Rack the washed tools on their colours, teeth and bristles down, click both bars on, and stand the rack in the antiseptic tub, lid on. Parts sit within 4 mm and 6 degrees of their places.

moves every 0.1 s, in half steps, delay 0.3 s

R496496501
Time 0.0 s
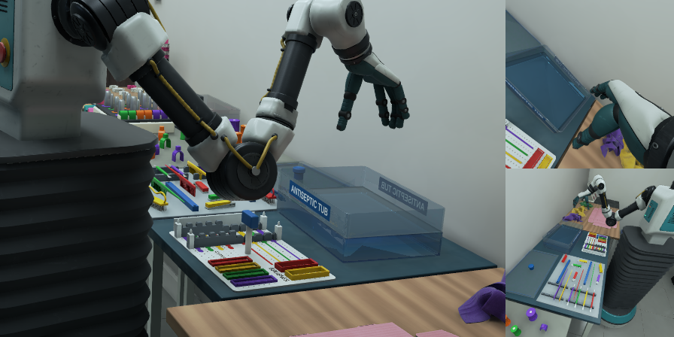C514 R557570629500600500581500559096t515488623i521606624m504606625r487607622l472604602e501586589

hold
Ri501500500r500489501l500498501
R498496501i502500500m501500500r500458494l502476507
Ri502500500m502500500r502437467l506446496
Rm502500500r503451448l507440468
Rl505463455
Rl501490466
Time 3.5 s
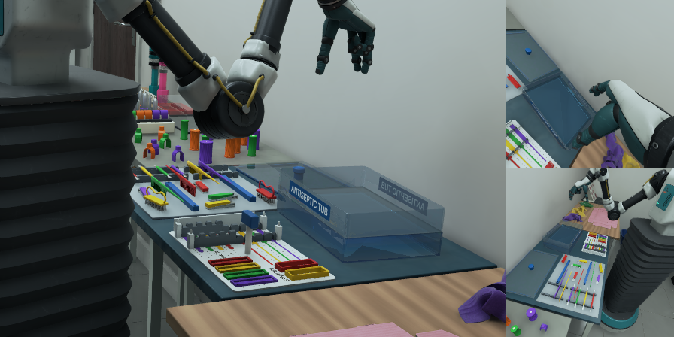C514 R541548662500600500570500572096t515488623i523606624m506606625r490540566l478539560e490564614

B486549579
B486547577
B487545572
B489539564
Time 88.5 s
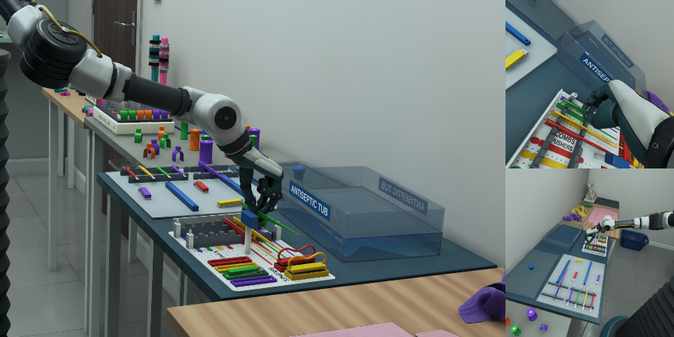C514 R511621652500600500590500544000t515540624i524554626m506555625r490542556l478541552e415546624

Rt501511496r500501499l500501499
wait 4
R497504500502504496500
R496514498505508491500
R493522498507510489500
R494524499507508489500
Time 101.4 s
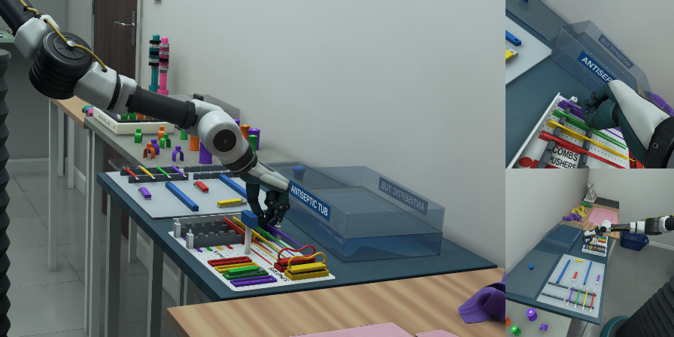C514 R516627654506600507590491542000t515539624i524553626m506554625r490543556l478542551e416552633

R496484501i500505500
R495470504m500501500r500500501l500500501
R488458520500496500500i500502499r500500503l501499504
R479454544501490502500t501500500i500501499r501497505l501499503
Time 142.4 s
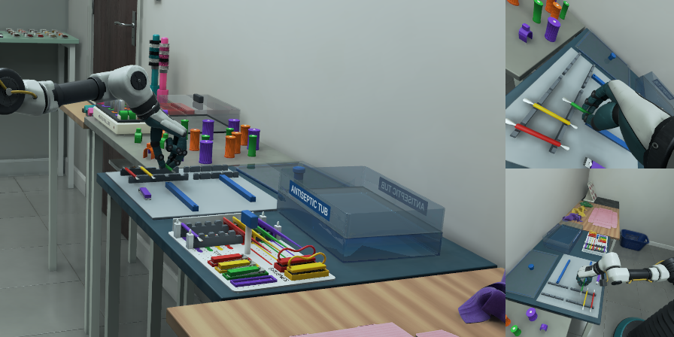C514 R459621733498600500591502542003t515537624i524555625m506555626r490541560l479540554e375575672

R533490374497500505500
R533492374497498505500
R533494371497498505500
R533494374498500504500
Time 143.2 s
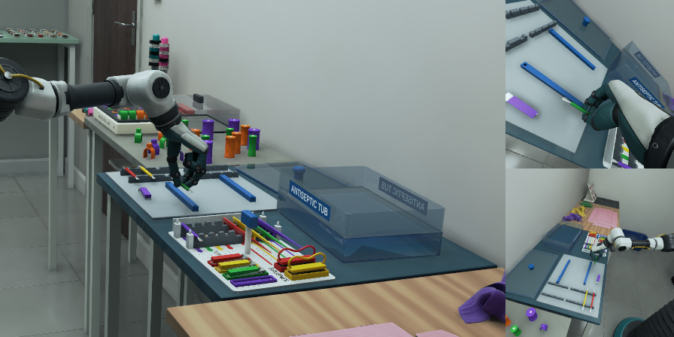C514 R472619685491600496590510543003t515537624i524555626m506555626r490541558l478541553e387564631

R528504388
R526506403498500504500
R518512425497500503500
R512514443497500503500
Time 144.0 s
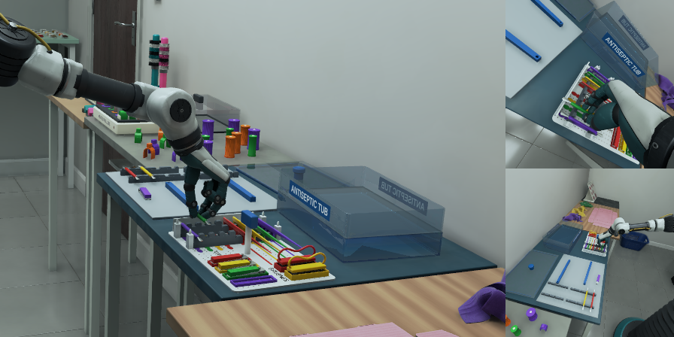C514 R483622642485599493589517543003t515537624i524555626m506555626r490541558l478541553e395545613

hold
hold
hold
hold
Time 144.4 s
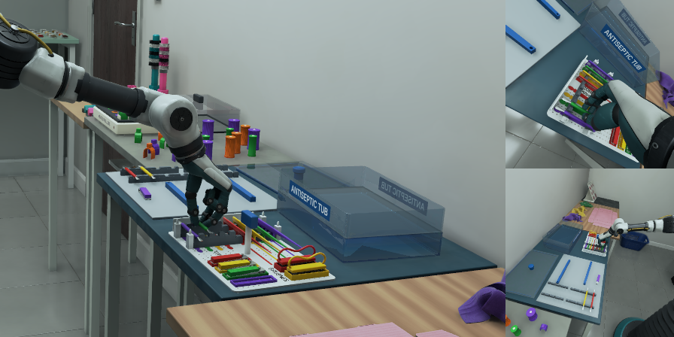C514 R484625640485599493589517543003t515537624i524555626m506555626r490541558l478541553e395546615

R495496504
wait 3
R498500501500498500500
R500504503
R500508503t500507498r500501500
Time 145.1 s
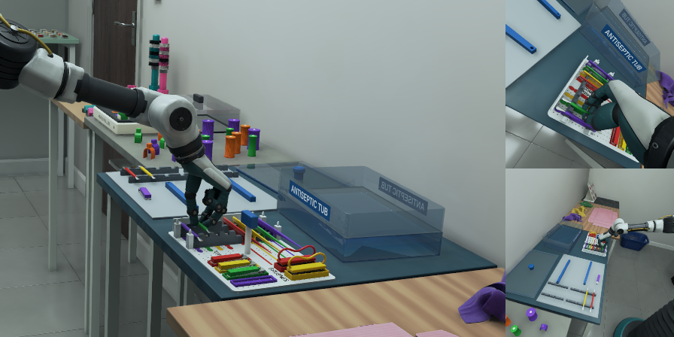C514 R483625640485599493589517543003t515537624i524555626m506555626r490541558l478541553e395546615

R500508503
hold
R497500500
hold
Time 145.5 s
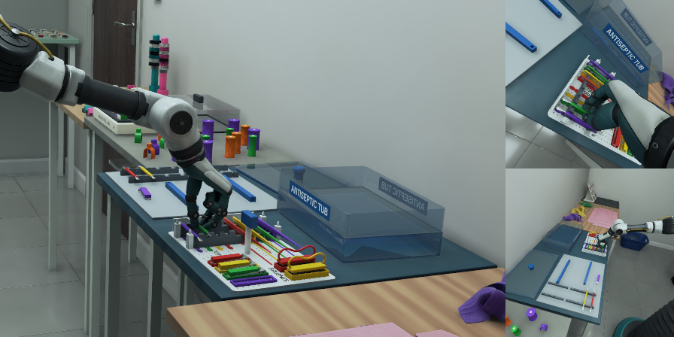C514 R484627640485599492588517543003t515537624i524555626m506555626r490542558l478541553e395548617

hold
R497496503
hold
hold
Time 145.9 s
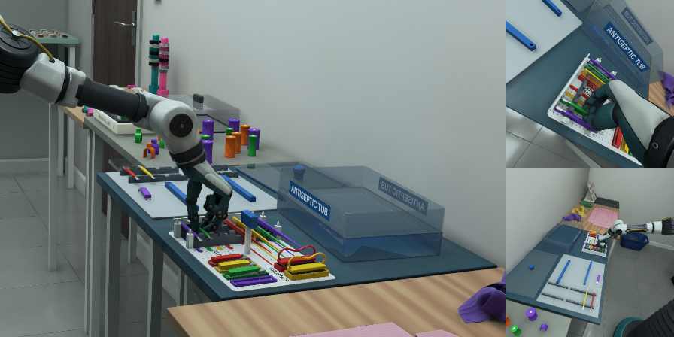C514 R484628640485599492588517543003t515537624i524555626m506555626r490542558l478541553e395548618

R496498501t500504499i500498499m500498499
Rt500501500i500500501m500499500
Rt500498500i500502500m500502500
R497494500t500496500i500504500m500504500
R496484501i500505500
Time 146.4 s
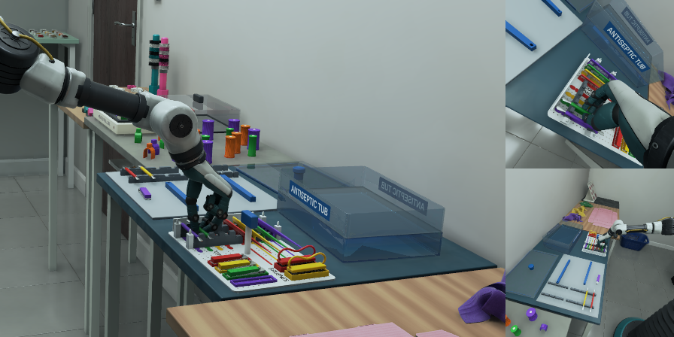C514 R484628640485599492588517543004t515537625i524556626m506556626r490542558l478541553e395549618

R495470504i500502500
R488460526
R478458552502500499500t500501500i500500499r500500502l500500502
R465468586503500497500t500501500r500500504
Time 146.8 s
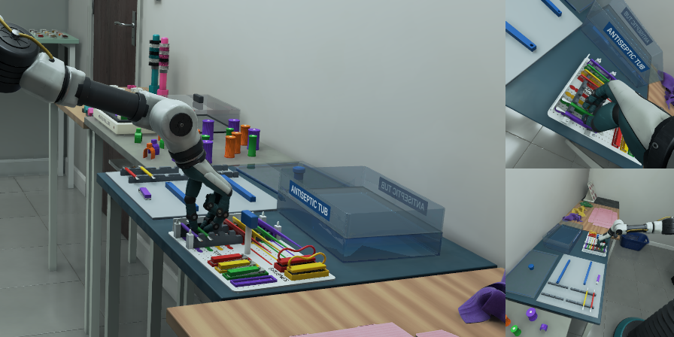C514 R484627640485599492588517543011t515534624i524560626m506559626r490542558l478541553e395548617

R458478608503500495500l501498503
R452488624m500500499r500500503l501498503
R452492626503502495500l500499504
R452494626503502495500r500500502
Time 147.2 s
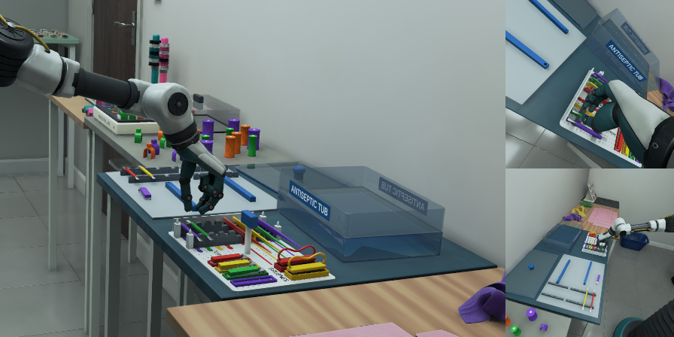C514 R478620655487599494589515544011t515534625i524560625m506559626r490542561l478540555e393547613

R454498622503500495500r500500502l500500502
R455500624502500496500
R455502624502500496500r500499501
R452502626503502495500
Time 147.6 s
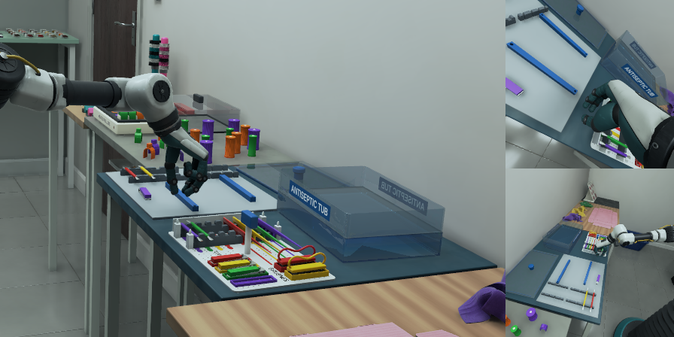C514 R470619677490599496590511543011t515534625i524560625m506559625r490542563l478539559e388557620

R452502624502502493500r500499501
R452504624
R454506622502500496500r500499501
R454506622503500495500
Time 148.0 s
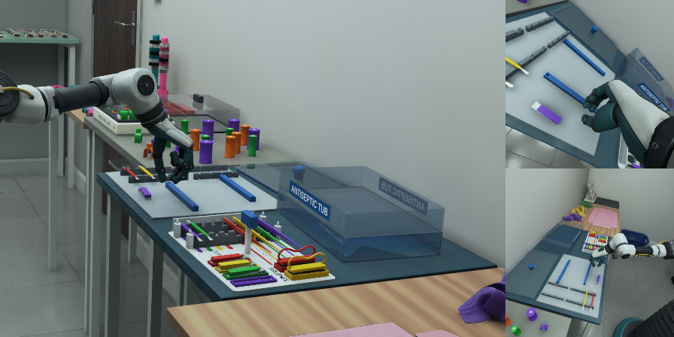C514 R461620701493600497590507542011t515534625i524560625m506559625r490541565l478539559e380572640

R454506619502500493500
R456504610503502495500
R463504593502502496500
R469504575
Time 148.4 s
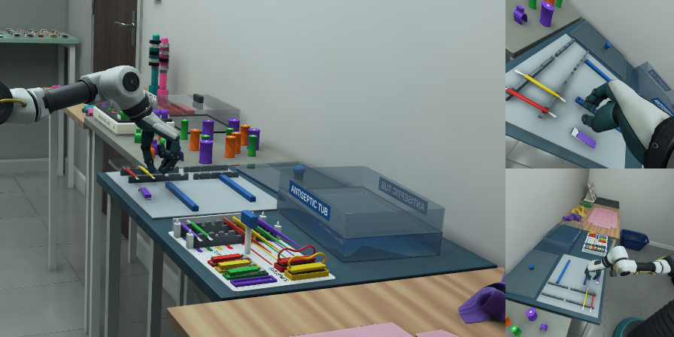C514 R452622729497600499591503542011t515534625i524560625m506559625r490540566l478539559e368578670

R476504559500500497500
R482502541
R488498529
R493498514502500499500
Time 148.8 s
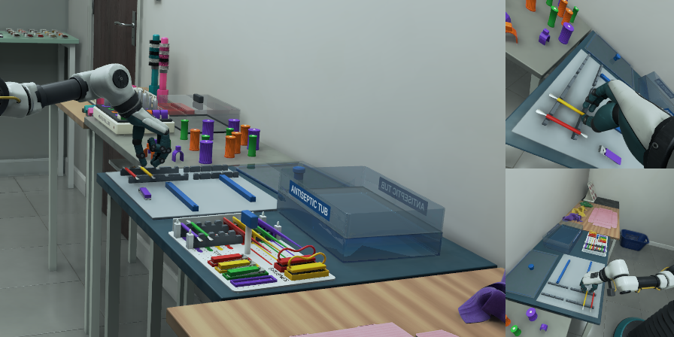C514 R446623745499600499591501541011t515534625i524560625m506559625r490540566l478539559e363577684

hold
hold
hold
R497496500
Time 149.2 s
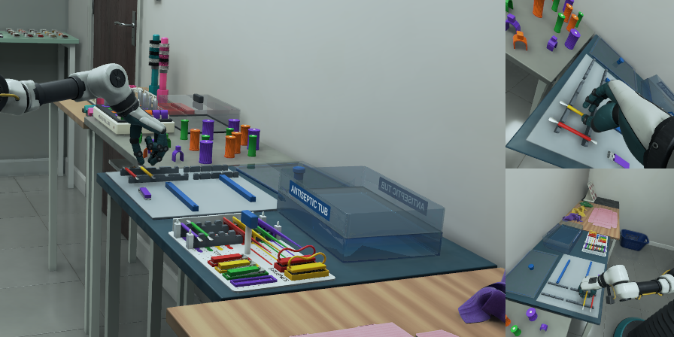C514 R444624749500600500591500541011t515534625i524560625m506559625r490540566l478539559e362576686

hold
hold
R497496497
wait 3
R498502501t500498500i500502500m500503500
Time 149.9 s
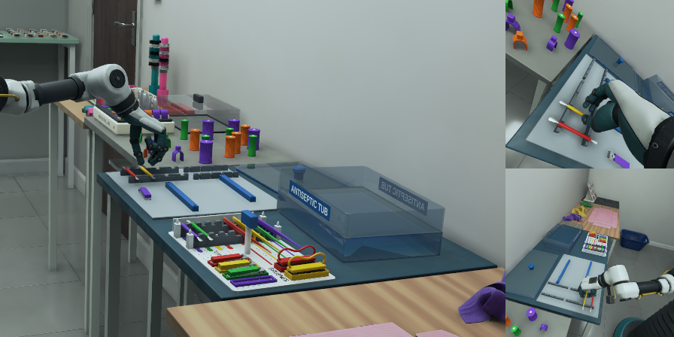C514 R444623749500600500591500541011t515534625i524560625m506559625r490540566l478539559e362576686

R498510501
R497516500m500502500
R499518498
R499516498
R497512500
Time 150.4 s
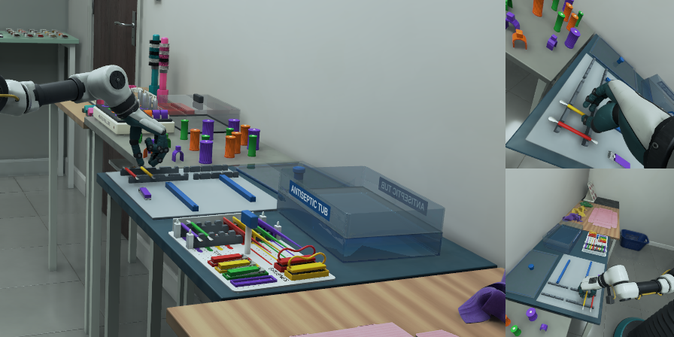C514 R444625749500600500591500541014t515532625i524562625m506562625r490540566l478539559e362576686

R498506501
R497504500
hold
hold
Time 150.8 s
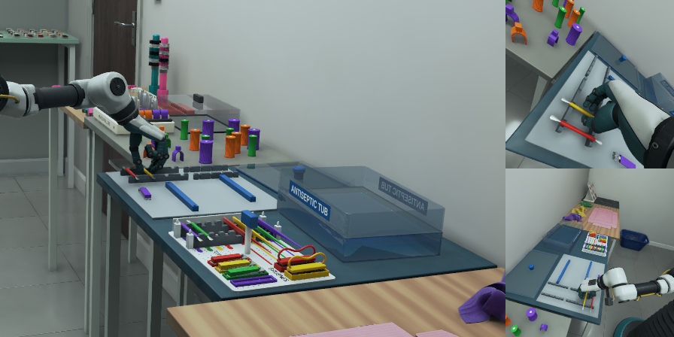C514 R445629749500600500591500541015t515532625i524562625m506562625r490540566l478539559e362576686

hold
Rt500506500i500495500m500495500
R497498500
Rt500506500i500494500m500495500
Rt500505500i500494500m500495500
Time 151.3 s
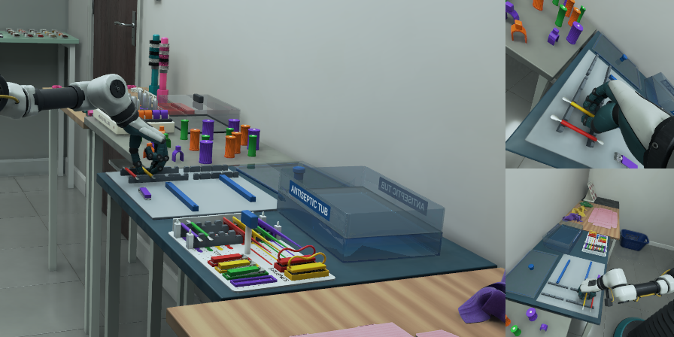C514 R445629749500600500591500541013t515533625i524561626m506561625r490540566l478539559e362576686

Rt500500499i500497500m500498500
R497496500t501505498i499498499m500499499
R499486498t501509497i498497498m500498498r500500497l501501498
R501474492
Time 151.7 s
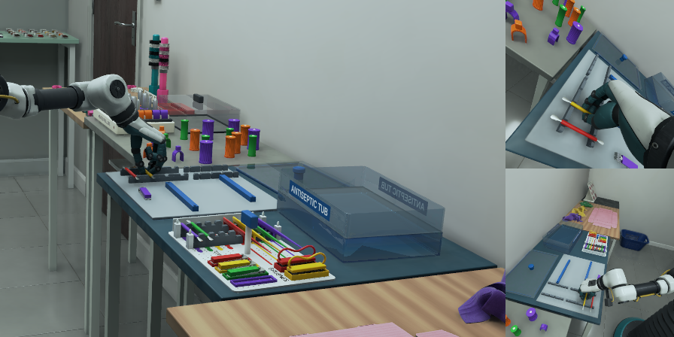C514 R445629749500600500591500541004t515537625i525556626m506556626r490540566l478539559e362576686

R511464470498500501500m500497499r500500497l501500497
R522466442498498504500r500500497l500500498
R536470412499498506500i500496499r500500497l500500498
R547474391499496508500m500496498r500500497l500500498
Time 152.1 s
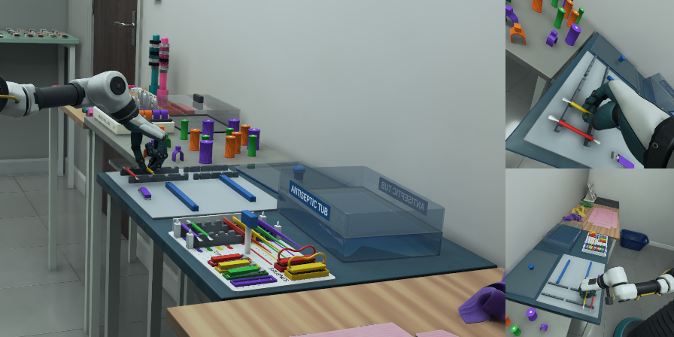C514 R445626747500600500591501541003t515538624i523556626m506557625r490540563l479540557e363577684

R552480381499496508500
R552482381498496507500r500501498l500501498
R550486382498498507500
R550486382497498505500
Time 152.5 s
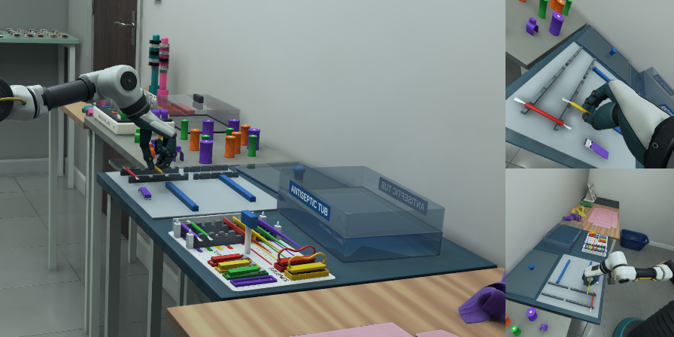C514 R454621727495600499590505543003t515538624i524556626m507557625r490540560l479540554e371578667

R549490381497498505500r499501499l500501499
R549492381497496505500
R549492381497498505500
R550494382498498504500
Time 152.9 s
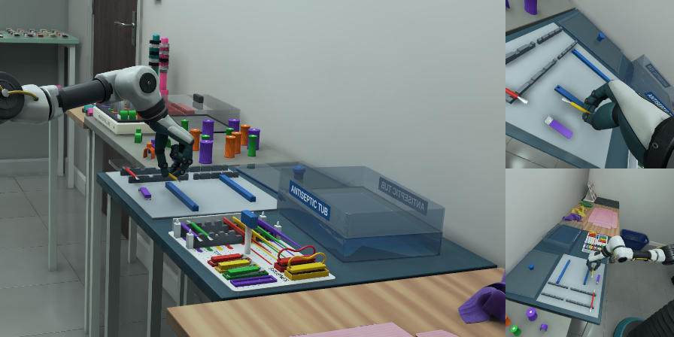C514 R464619703491600497589510545003t515538624i524556626m507556625r490541558l478541553e382572646

R549496381498500504500
R549498381497500503500
R548500379497502503500
R545502382497502503500
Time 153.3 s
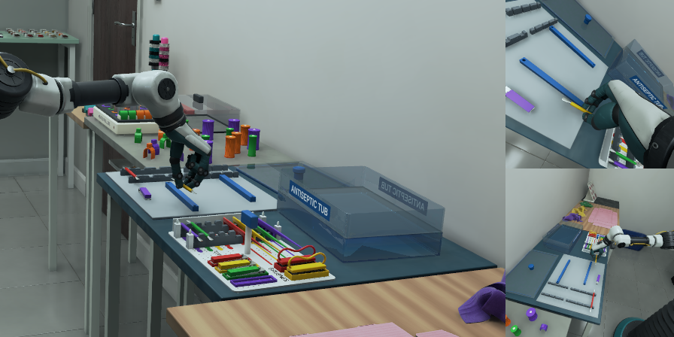C514 R474619679487599496588513546003t515538624i524556626m507556625r490542558l478542552e390560628

R541504393497502503500
R532508408496502501500
R523512428
R516512445497502500500
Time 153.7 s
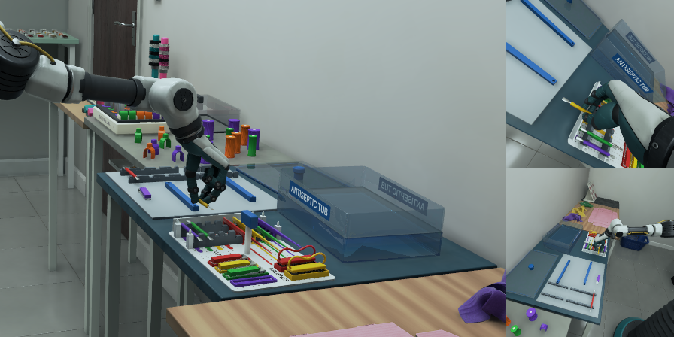C514 R484620655485599494588516545003t515538624i524556626m507556625r490542558l478542552e396550620

R510514465
R505514481
R501508494
hold
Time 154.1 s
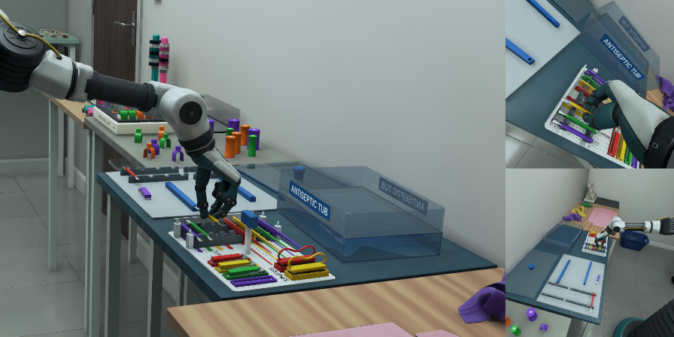C514 R488623643484599493588517544003t515538624i524556626m507556625r490542558l478542552e398548622

hold
hold
hold
hold
R494496502
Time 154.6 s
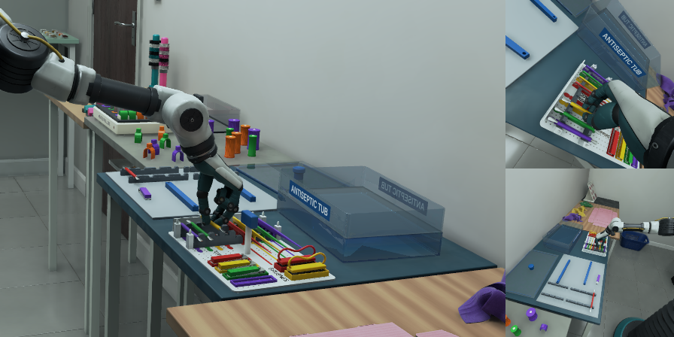C514 R489625642485599492588517544003t515538624i524556626m507556625r490542558l478542552e399549623

hold
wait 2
R498498501500502500500
R497502500500504500500
R496506501
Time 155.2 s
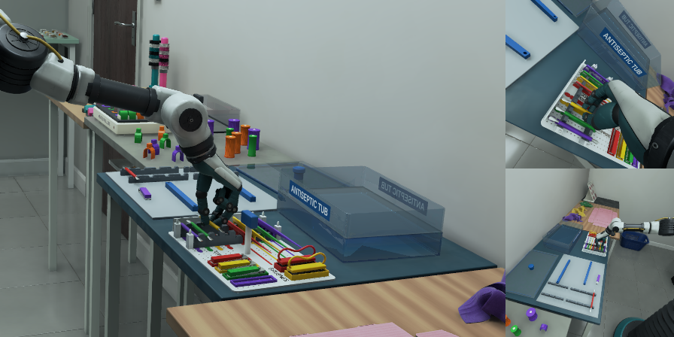C514 R488625642484598492588517543003t515538624i524556626m507556625r490542558l478542552e398549623

R496508498500504500500
R497506500
R497502500
hold
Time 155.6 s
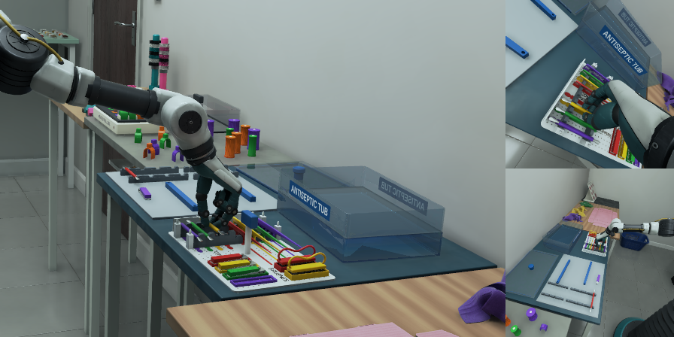C514 R488626642484598493589517542003t515538624i524556626m507556625r490542558l478542552e398550624

R496498501
hold
Rt502507498r500501499
hold
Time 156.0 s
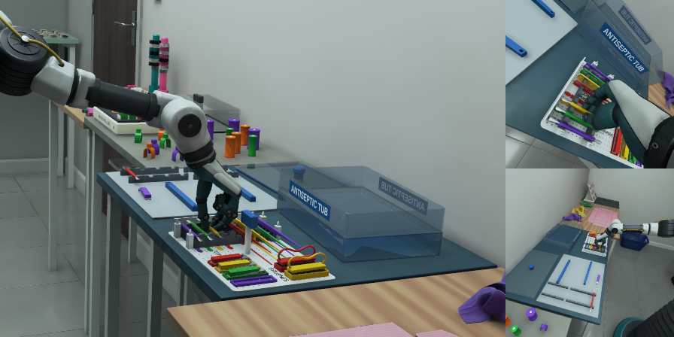C514 R488628642484598493590517541003t515538624i524556626m507556625r490542558l478542552e398550625

hold
Rt501504499i499498499m500498499
R496498501t499500500i500499500m500500501
Rt500498500i500502500m500502500
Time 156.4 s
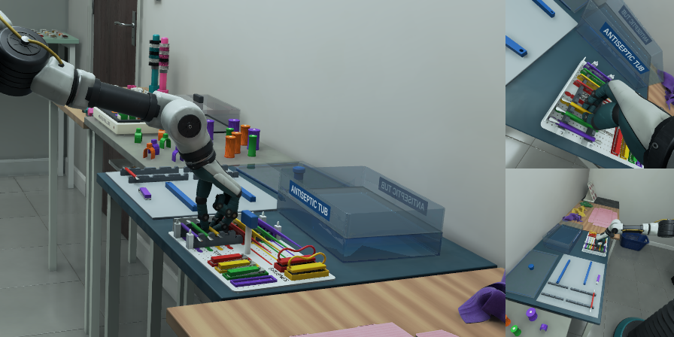C514 R488628642484598493590517541003t515538624i524556626m507556625r490542557l478542552e398551625

R496494501t500497500i500503500m500504500
R496484501t500497500
R495470504i500502500m500501500
R486460524503498500500
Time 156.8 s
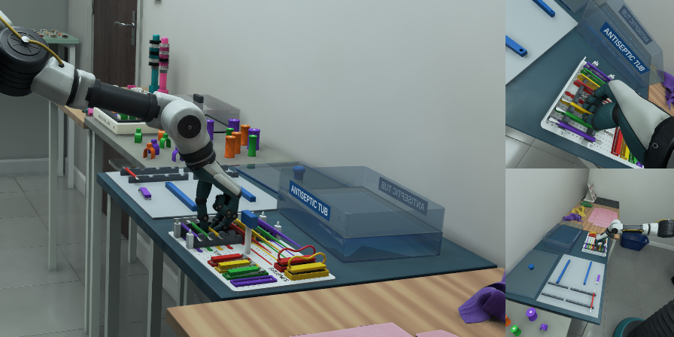C514 R488628642484598493590517541006t515537624i524558626m507559625r490542557l478542552e398551625

R477458550503496500500r500500503l500498502
R461466585503494500500r500500504l500499503
R451476606r500499503l500500504
R441488620503496500500r500500502l500500503
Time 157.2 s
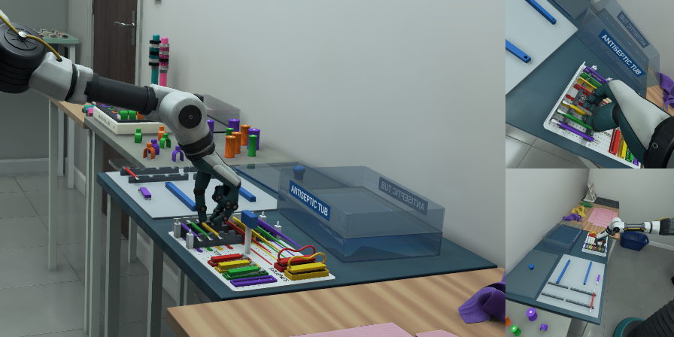C514 R486622646484599494589517542010t515534625i524560626m507560625r490542558l478541553e397548620

R440492621503496497500r500500502
R440496618r500500502l500500502
R440498618503500497500r500500502
R437500618503500497500r500500502l501500501
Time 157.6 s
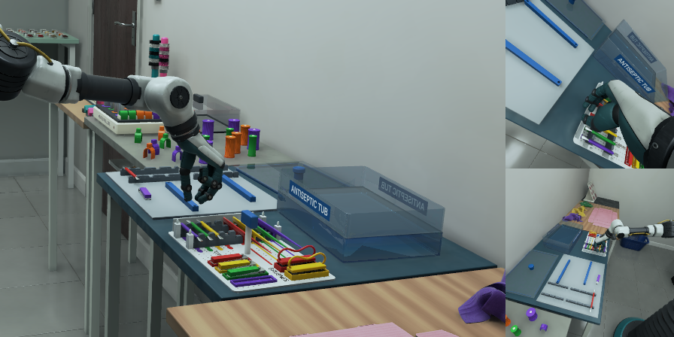C514 R478619666485599495588516545010t515534625i524560626m507560625r490542561l478540556e394552620

R436502616503500495500
R436502616503500495500r500499501l501499501
R436504616502502493500r500499501
R434504615501502494500
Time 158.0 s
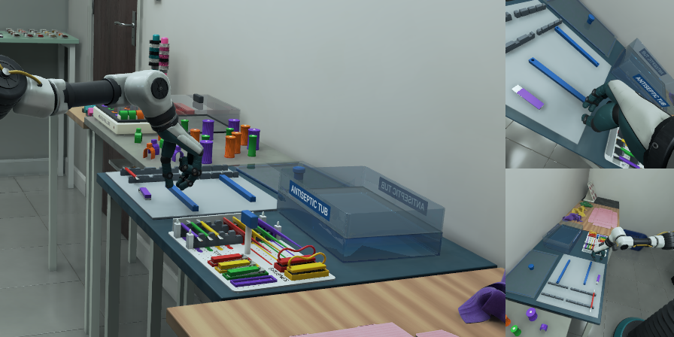C514 R464620692488599497588512546010t515534625i524560626m507560625r490542564l478540558e384567634

R434506615502504493500r500499501
R436506614502504493500
R435506612502504493500
R438504601502502493500
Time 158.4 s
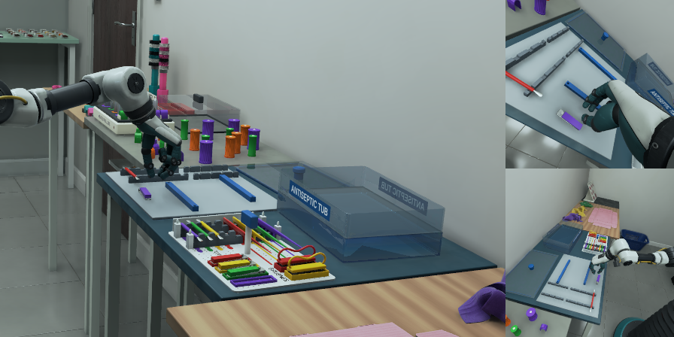C514 R453621712491600498589509544010t515534625i524560626m507560625r490541565l479539559e375576649

R447506589502502493500
R457506570501502494500
R467502557501502494500
R477500538501502494500
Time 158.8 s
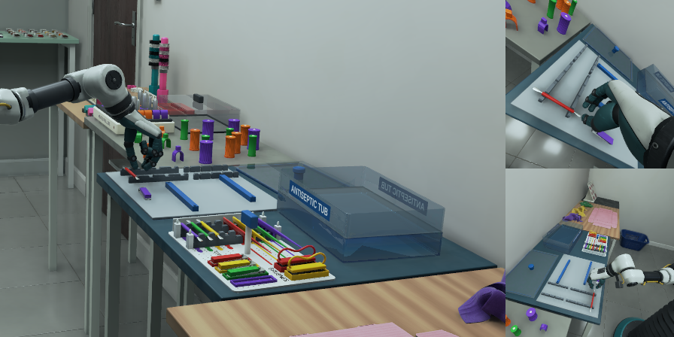C514 R440623735496600500591503542010t515534625i524560626m507560625r490540566l479539559e359581674

R483500527
R489498512500500497500
hold
hold
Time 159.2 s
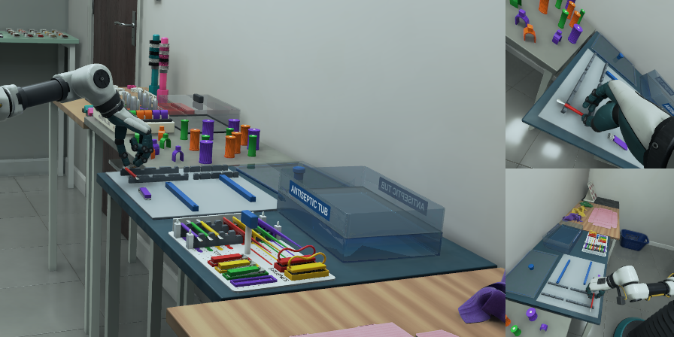C514 R436623744500600500591500541010t515534625i524560626m507560625r490540566l479539559e354580681

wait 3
R500498500
R502500499
hold
hold
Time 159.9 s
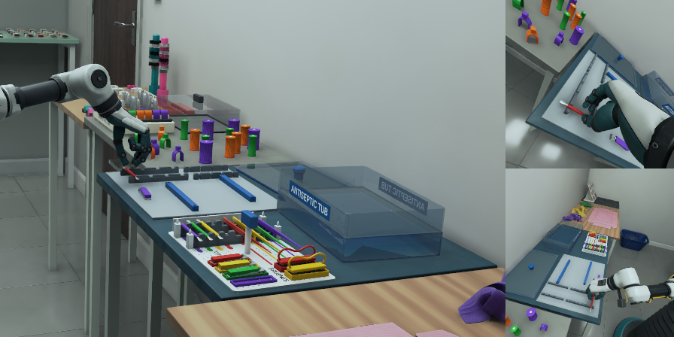C514 R435623745500600500591500541010t515534625i524560626m507560625r490540566l479539559e353580682

hold
R497502500t500497500i499502500m499502500
R497508500
R497514500t500498500
R497516500
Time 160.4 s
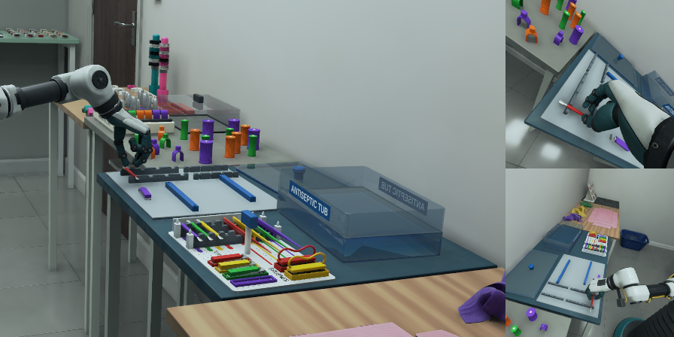C514 R436624745500600500591500541012t515534625i524560626m507560625r490540566l479539559e353580682

R497516500
R497512500
R498506501
R498502501
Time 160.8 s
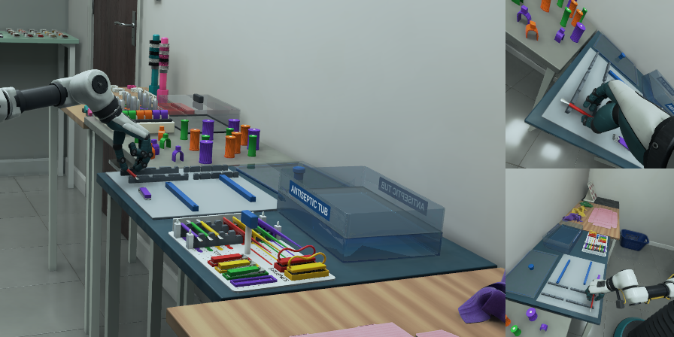C514 R435627745500600500591500541015t515532625i523562626m506562625r490540566l479539559e353580682

R498500501
hold
hold
hold
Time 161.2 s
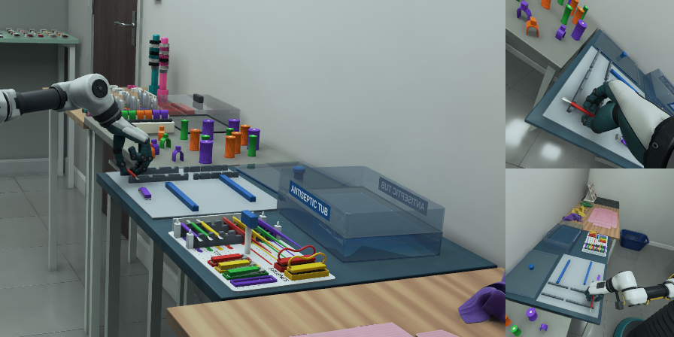C514 R435629745500600500591500541015t515532625i523562626m506562625r490540566l479539559e353580681

Rt500506500i500493500m500495500
R497498500
Rt500506500i500493499m500495500
Rt500505500i500493499m500495500
Rt500500499i500498500m500495500
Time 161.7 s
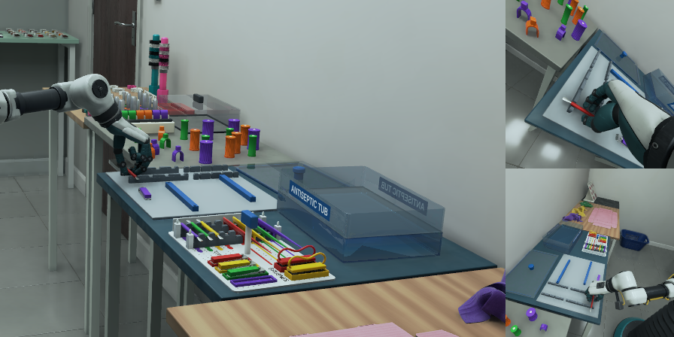C514 R435629745500600500591500541007t515536625i523557626m506558625r490540566l479539559e353580681

R499496498t501505498i499497499m500499499
R499488498t501510497i499496498m500498498r500501498l500500498
R502474493500500503500r500500497
R517464473501498504500i499495498m500497498r500500497l501500497
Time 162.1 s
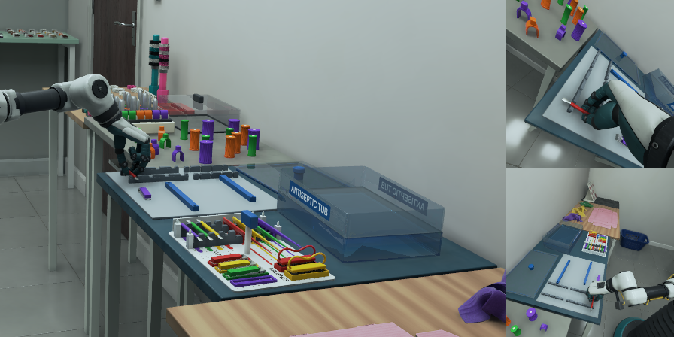C514 R435629745500600500591500541004t515536625i524555626m506555626r490540566l479539559e353580681

R536464446501496507500m500496498r500500497
R554472418498494510500r500500497l501501498
R567476402499492511500r500500497l500500498
R572482393499492511500
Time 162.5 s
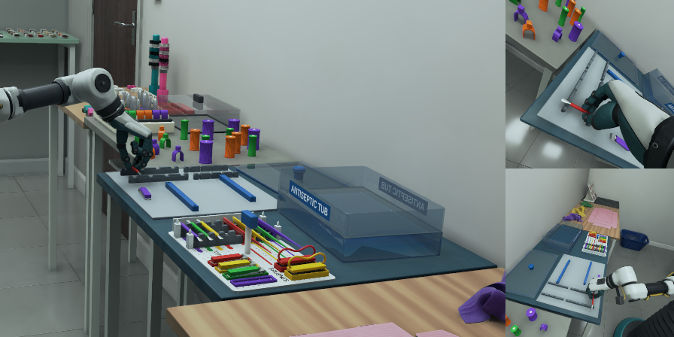C514 R438625741498600500591502542003t515538625i524555626m506556625r490540563l479539556e355580680

R572484390498492510500r500501498l500501498
R572486393496494508500
R569488393498494507500
R568490391497496505500r500501499
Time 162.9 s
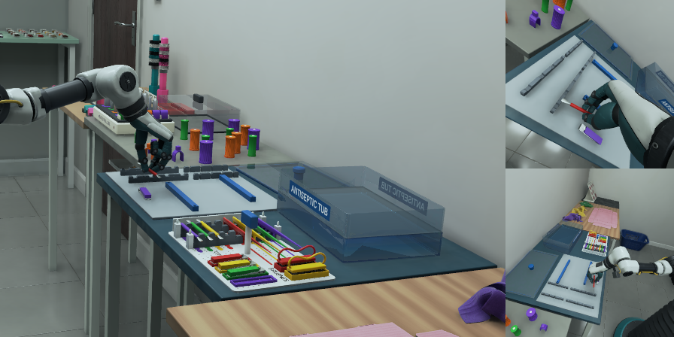C514 R453621719490599499588509547003t515538625i524555626m506556625r490540559l479540554e373577659

R568492391497496505500
R567494390
R567494387497498503500
R564494386497500503500
